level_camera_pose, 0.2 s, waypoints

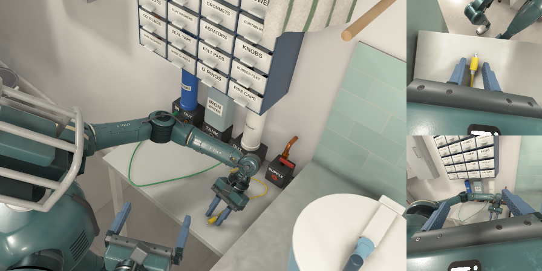R -42 695 445, 24 7 97, 97 -4 -24, 110. L 113 1132 729, -45 80 -40, -66 0 75, 34. Base. Camera 1149, 5 72 69, 100 -7 0
R489674361524507597597496476110 L528783432455580460434500575034 B500500500

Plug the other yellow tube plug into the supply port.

L528783432455580460434500575000
